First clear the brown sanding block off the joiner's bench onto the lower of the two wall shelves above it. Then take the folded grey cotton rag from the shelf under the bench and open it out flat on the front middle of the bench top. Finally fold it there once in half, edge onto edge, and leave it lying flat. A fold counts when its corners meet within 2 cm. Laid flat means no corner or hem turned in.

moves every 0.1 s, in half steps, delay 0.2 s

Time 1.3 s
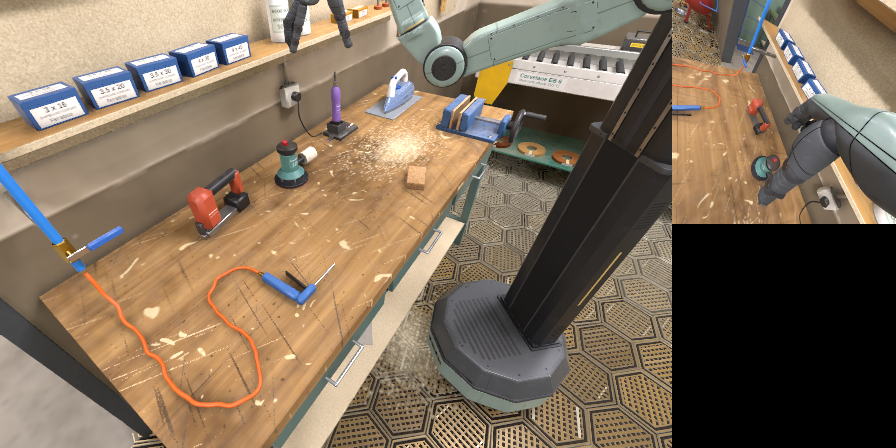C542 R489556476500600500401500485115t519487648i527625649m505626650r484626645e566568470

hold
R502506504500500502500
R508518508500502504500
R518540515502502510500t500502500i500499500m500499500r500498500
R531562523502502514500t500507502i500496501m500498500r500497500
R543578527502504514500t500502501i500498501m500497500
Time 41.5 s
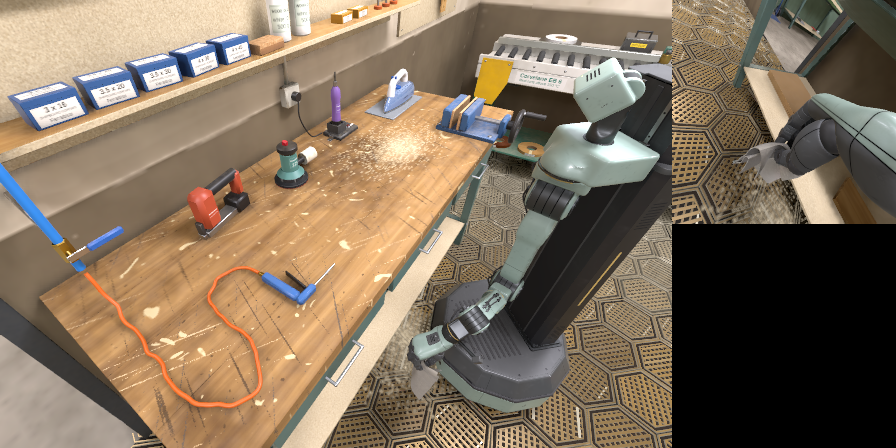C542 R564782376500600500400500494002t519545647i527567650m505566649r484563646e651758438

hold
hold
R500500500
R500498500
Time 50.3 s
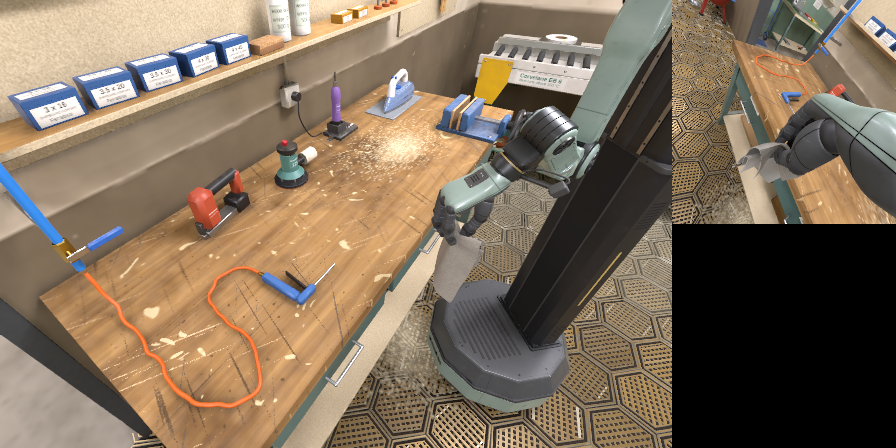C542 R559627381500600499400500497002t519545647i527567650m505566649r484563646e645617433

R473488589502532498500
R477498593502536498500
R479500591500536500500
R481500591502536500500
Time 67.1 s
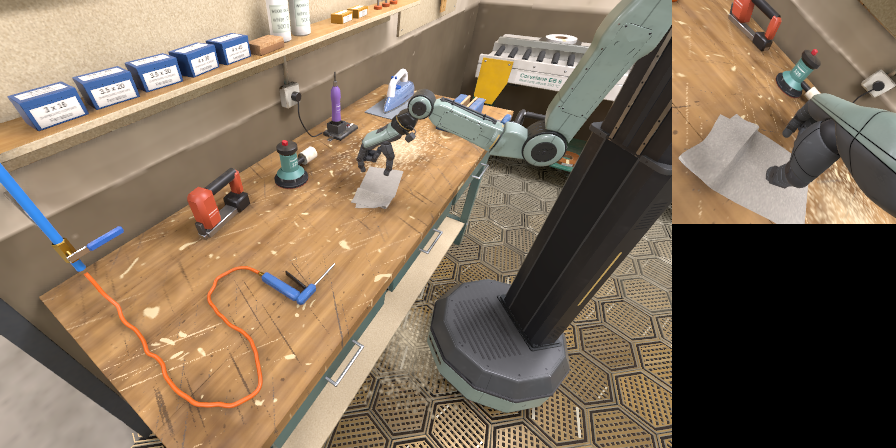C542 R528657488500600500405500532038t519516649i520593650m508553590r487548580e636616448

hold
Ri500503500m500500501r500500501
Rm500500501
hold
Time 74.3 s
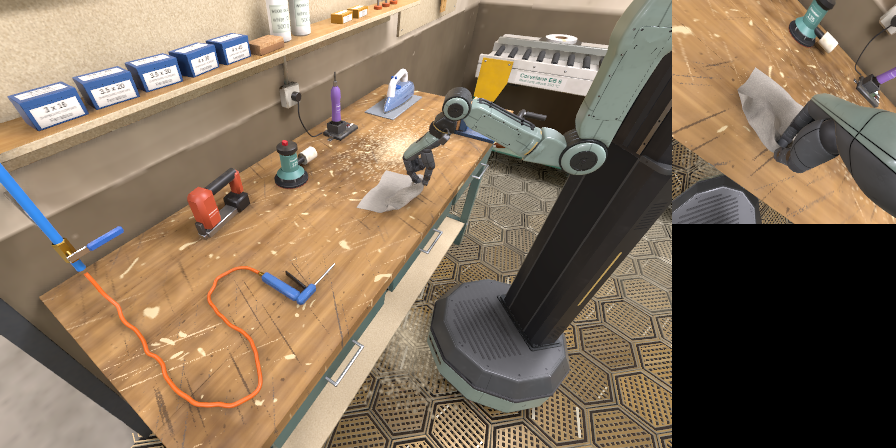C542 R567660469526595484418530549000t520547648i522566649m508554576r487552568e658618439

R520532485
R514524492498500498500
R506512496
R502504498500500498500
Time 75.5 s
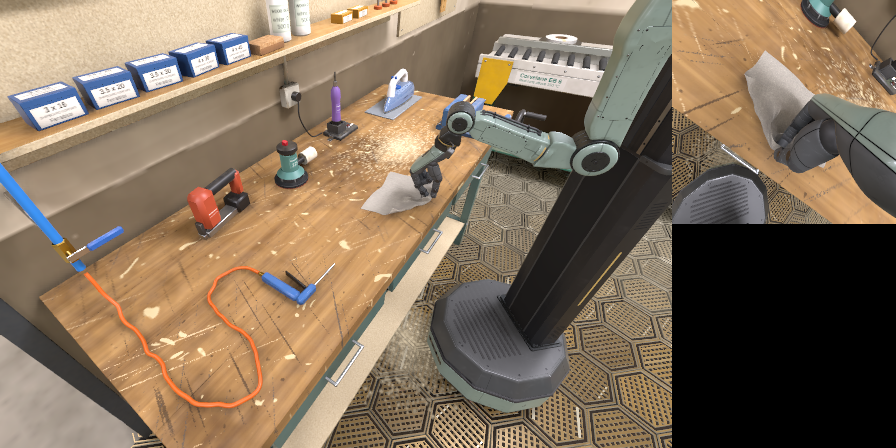C542 R572667465529594482420534549000t520545648i522568650m508553581r487550574e662617438

R500496500t500497500i500503500m500500503
R498494500t500496500i499504500m500500503r500500502
R498494500t500499500i500501500
R498492502t500496500i499504500m500500503
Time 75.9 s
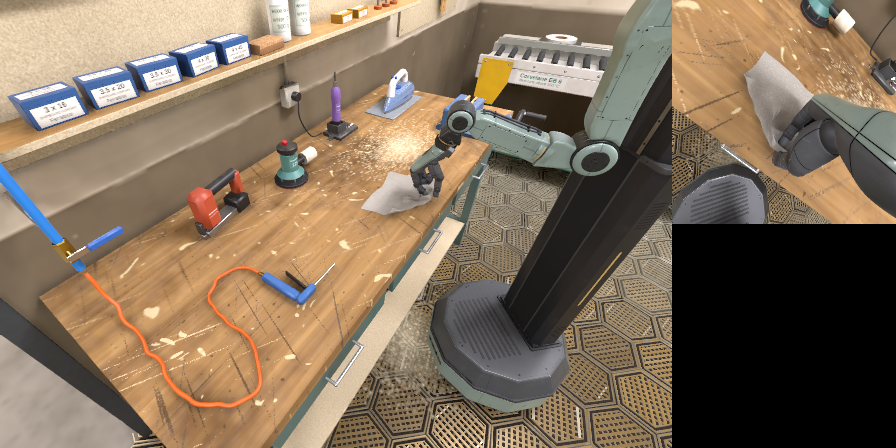C542 R572666465529594482420534549004t520540649i521573650m508553586r487548579e662617438

R496486504t500499500i500501500
R492472506t500496500i499504500m500500502
R488462506t500499500i500502500
R484460508500496500500t500495500i499505500
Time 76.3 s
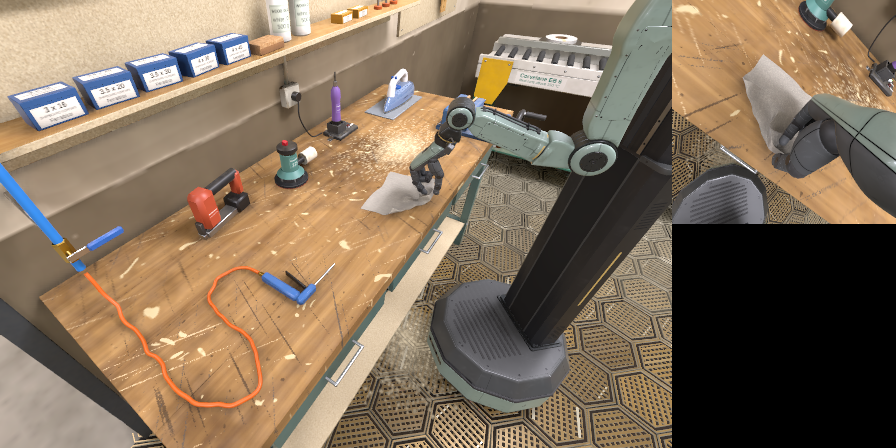C542 R571663466529594482420534549008t519537649i521576650m508552589r487548580e660617438

R480464509500492502500t500499500i500501500
R474476509500486504500t500496500i499504500
R470486509500480506500t500499500i500501500
R466492509500474506500t500495500i499504500
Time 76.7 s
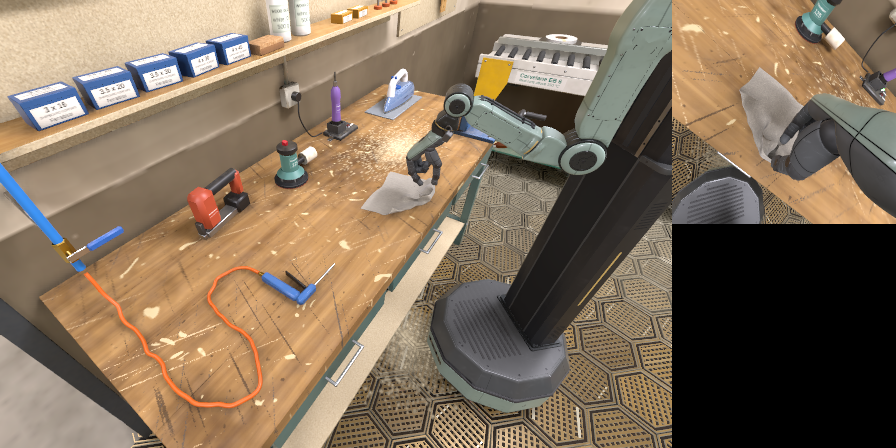C542 R565655468528595485415532543014t519533649i520580650m508552590r487548580e654618440

R466496509500472506500t500499500i500501500
R464496509500472508500t500496500i499504500
R468498507500472508500t500499500i500501500
R470498509500472506500t500496500i499504500
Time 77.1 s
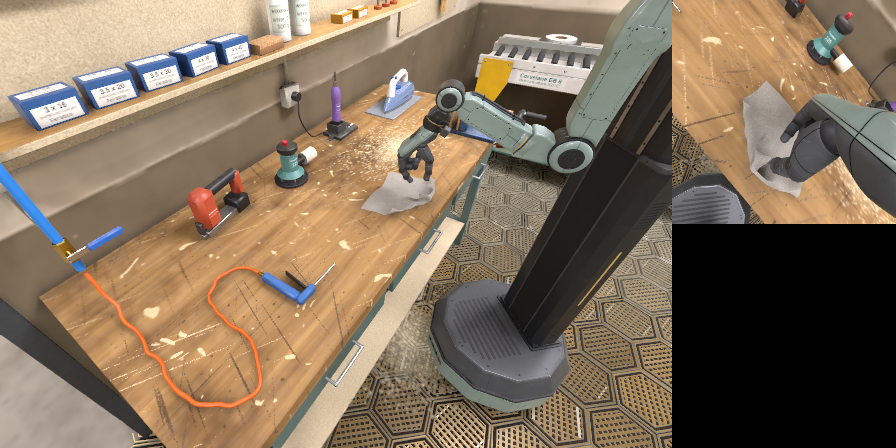C542 R559654470527596490408528526018t519530649i520582650m508552590r487548580e649617443

R472500509500470504500t501499500i500501500
R474502509500472504500t501496500i500504500
R476504509500472504500t500499500i500501500
R476504509500472504500t500496500i500504500
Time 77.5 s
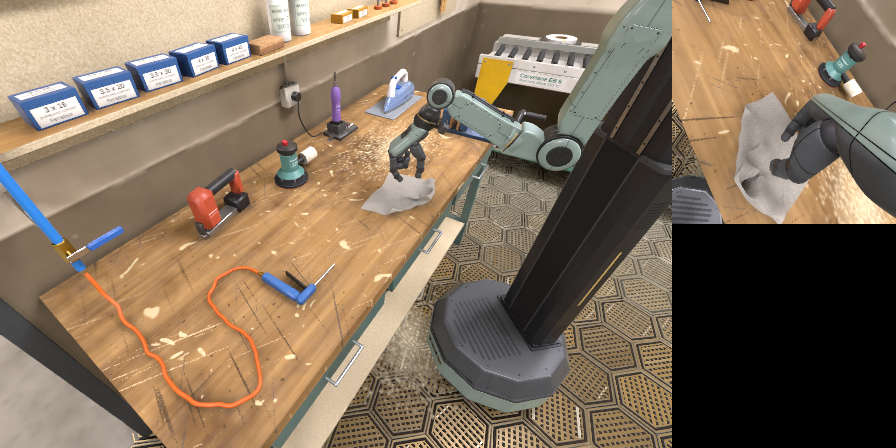C542 R552654472525597496403525505022t520527649i520585650m508552590r487548580e643617445

R478506509500472504500t500499500i500501500
R480506509500472504500t500496500i500504500
R482508509498474504500t500499500i500501500
R482508509498474504500t500496500i500504500
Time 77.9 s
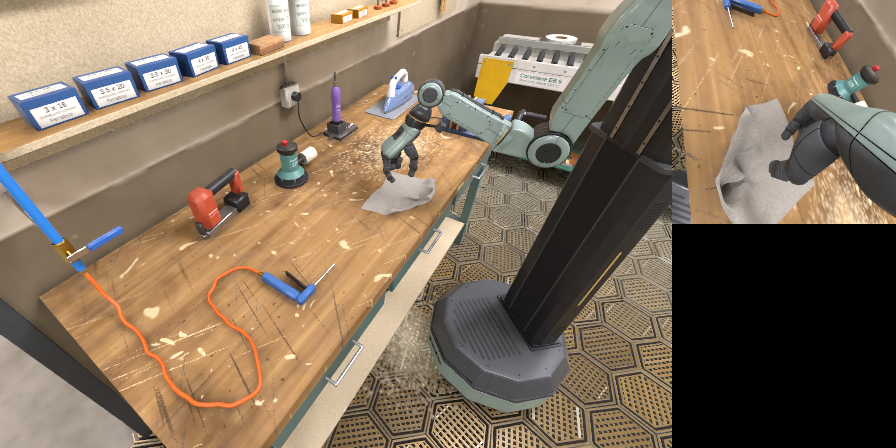C542 R547655475523597501404523484027t519524648i520588650m508552590r487548580e637616448

R482508507498472504500t500499500i500501500
R482508507498472504500t500496500i499504500
R484508508498472504500t500499500i499501500
R486508508496474504500t500496500i500504500
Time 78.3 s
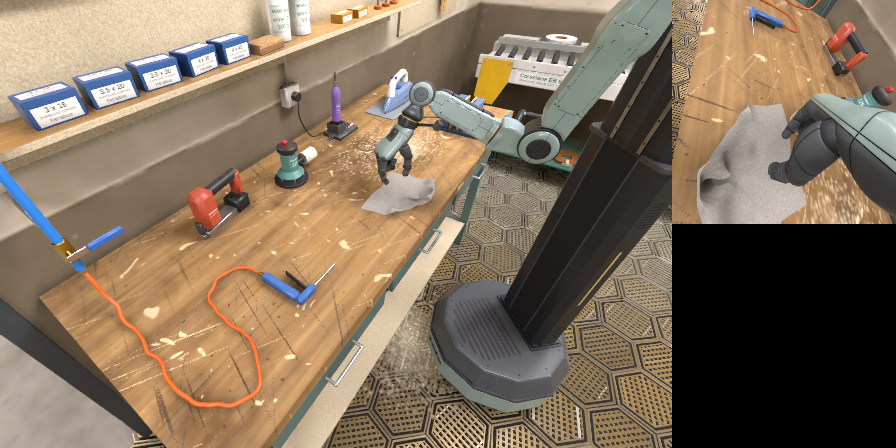C542 R543657477519598504409519463031t519522648i520591650m508552590r487548580e632615451

R488508506496474504500t500499500i500501500
R488508508496474506500t500496500i500503500
R486508508496474506500t500499500i500501500
R488508506494474506500t500496500i500504500
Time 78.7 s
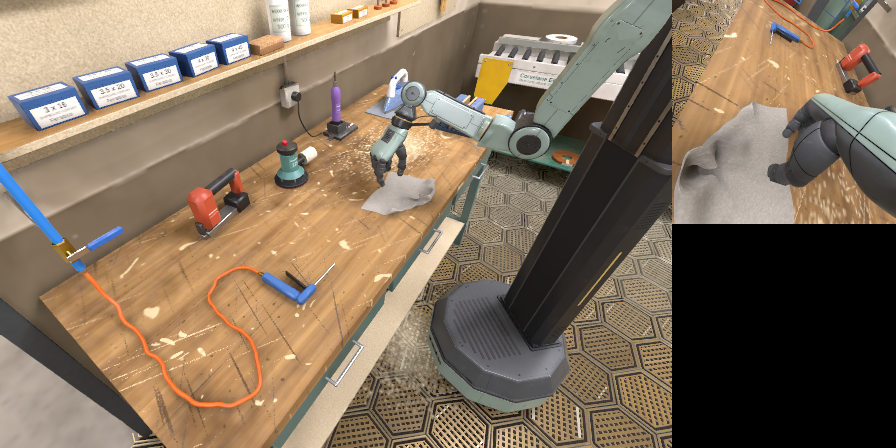C542 R540660479514599505419514443036t519518649i519595650m508552590r487548580e628613455

R488508506494474508500t500499500i500501500
R488508506494474508500t500496500i500504500
R490506506494474508500t500498500i500501500
R490504506494476508500t500495500i500504500
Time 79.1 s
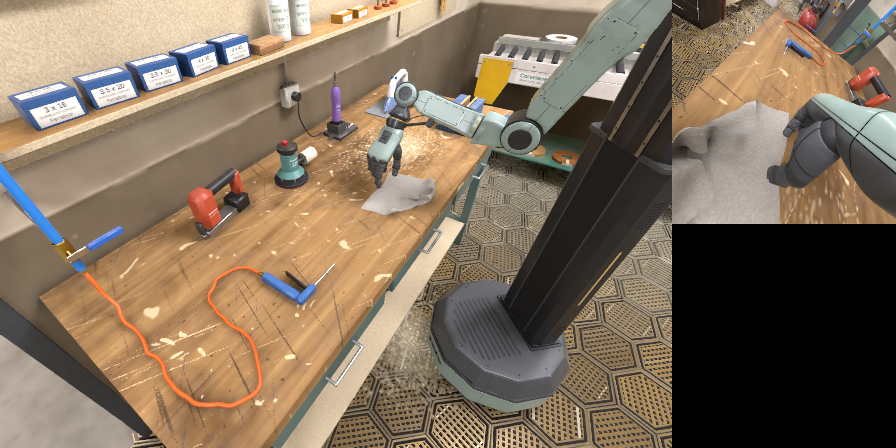C542 R537661480507600503432507427041t519515649i519598650m508552590r487548580e623611459

R490504506494478510500t500498500i500501500
R492504506496484508500t500496500i500504500
R494502504498490504500t500494500i500507500
R498500500498494502500t500491500i500510500
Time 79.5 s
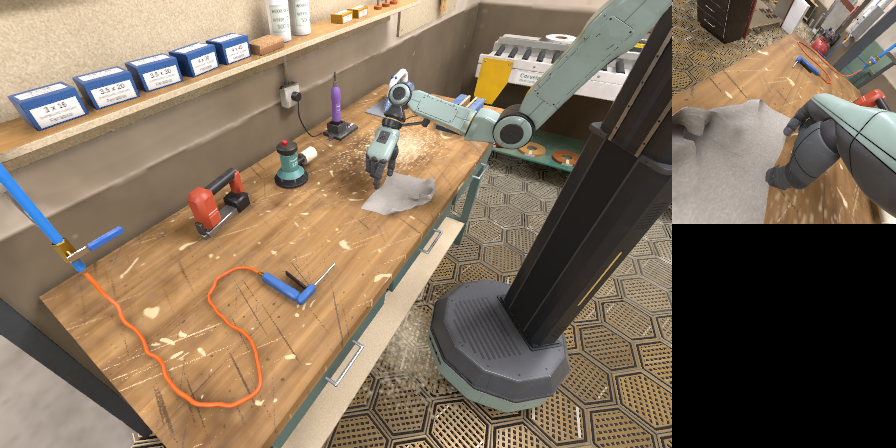C542 R535662481501600501442501418045t519512649i519600650m508552590r487548580e620609462

Rt500489500i500510500
Rt500489500i500510500
Rt500489500i500510499
Rt500491500i500508499
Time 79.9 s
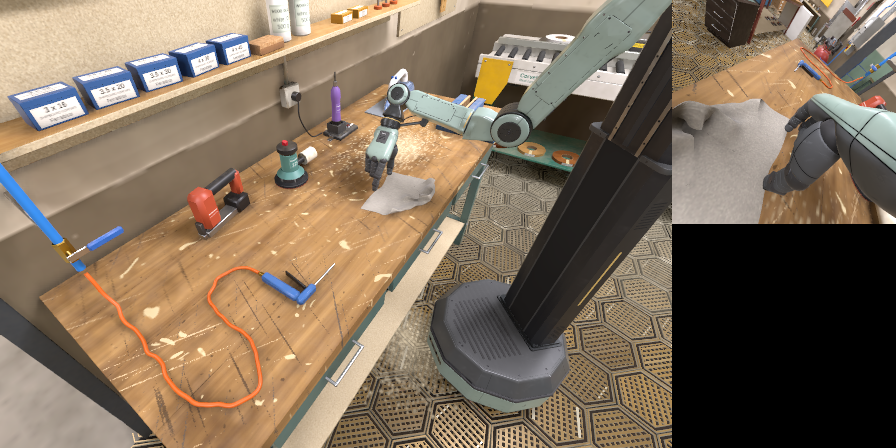C542 R534662481500600500445500417068t519497649i519616650m508552590r487548580e619609463

hold
Rt501500500i501500500
R500506500t501500500i501500500
R500518500
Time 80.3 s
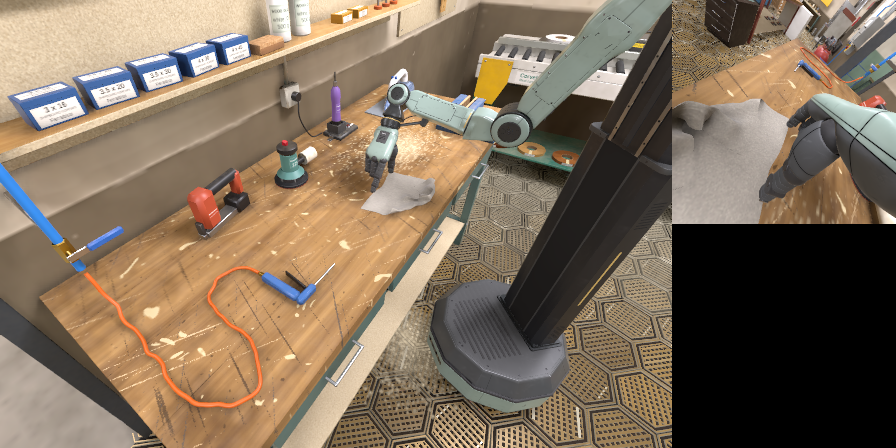C542 R534662481500600500445500417077t519491649i519621650m508552590r487548580e619609463

R498530502t500498500
R498540502
R498538502
R500528500
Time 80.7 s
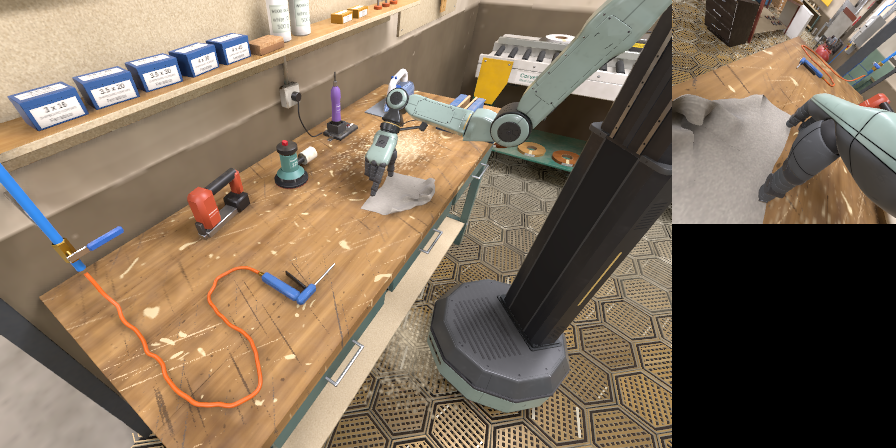C542 R534669481500600500445500417079t520489648i520622649m508552590r487548580e619609463

R500514500
hold
hold
R510508492i500501500
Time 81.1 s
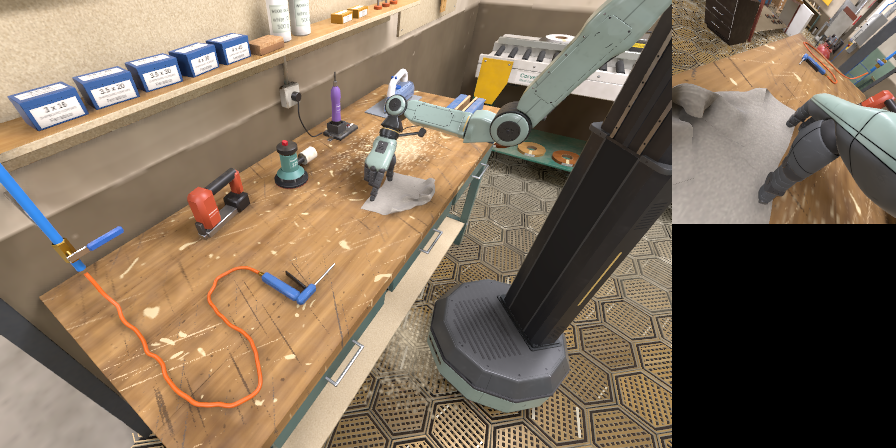C542 R534671482500600500445500417079t520489648i520622649m508552590r487548580e618608463

R523508481
R539508469500502500500t501501500
R553508458i501500500
R559506452498502498500t502508502i501494502m500500498r500500498
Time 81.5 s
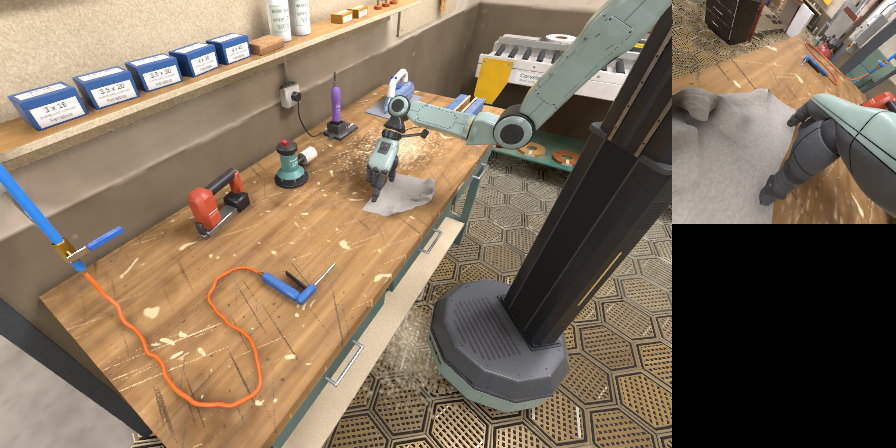C542 R538671478499600501444500417081t518488648i519625648m508552590r487548580e623611460

R559506452498502498500t502509503i501492503m500500496r500500497
R559508454500502498500t502506502i501496501m500500498r500500498
R559510454500502498500t502500500i501500500m500500501r500500501
R561510452498502498500t503495499i501505499m500500503r500500502
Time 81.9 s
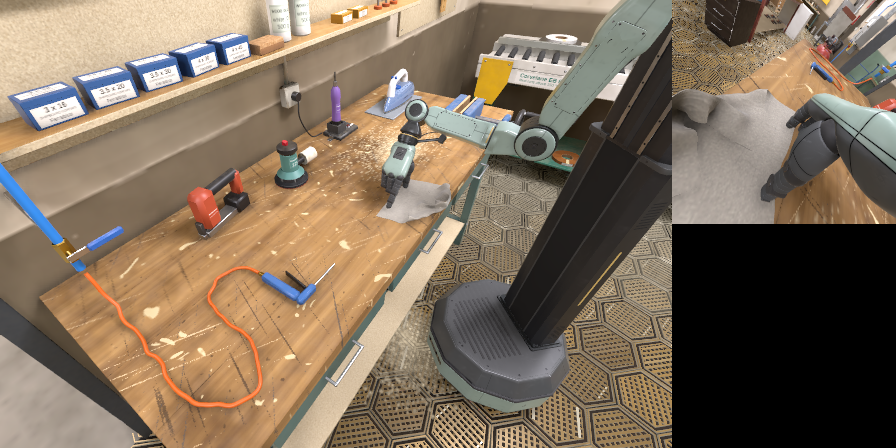C542 R550671469499600501443500418073t517493649i519619650m508552587r487548577e636616451

R561508452498502498500t503498500i501502500r500500502
R559508452498504498500t504497499i501502499
R555506456t503499500i501501500
R545506465t503499500
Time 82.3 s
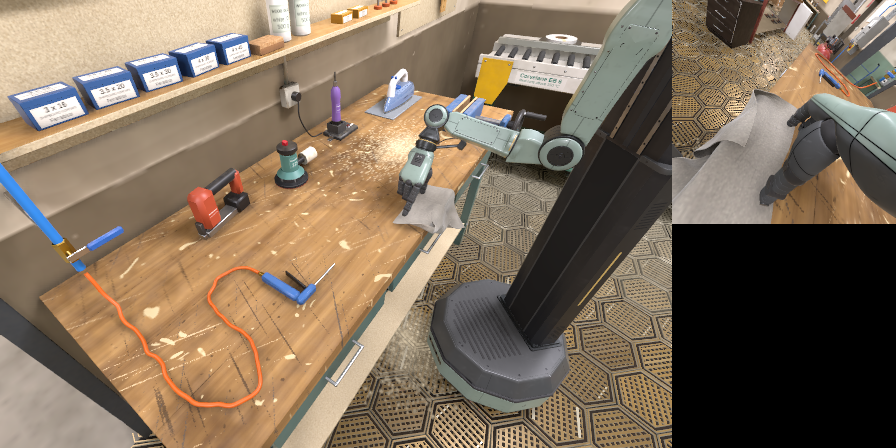C542 R563671457499600500441500419082t518487647i519624648m508552590r487548580e650618443

R531506475
R516506488t503502501
Rt503503501
Ri501498501
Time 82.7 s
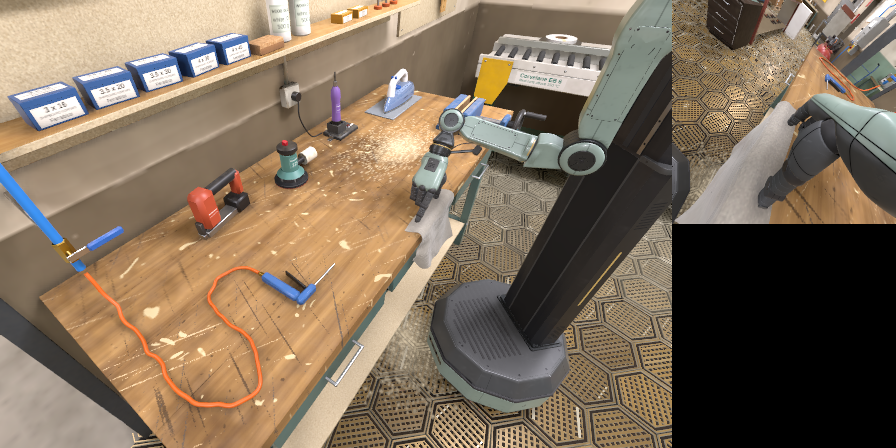C542 R568672453499600500441500419085t519485647i519626648m508552590r487548580e657618439

R504506498t503504502
Rt502505502i501497501
hold
Rt502505502i501497501
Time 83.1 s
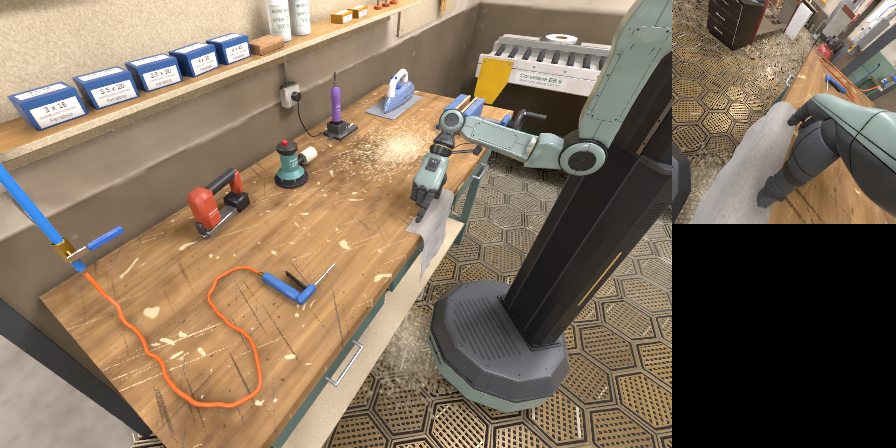C542 R568672453500600500441500419084t520486647i520626648m508552590r487548580e657618439

hold
R502506498t502506502i501497501
hold
Ri500497501
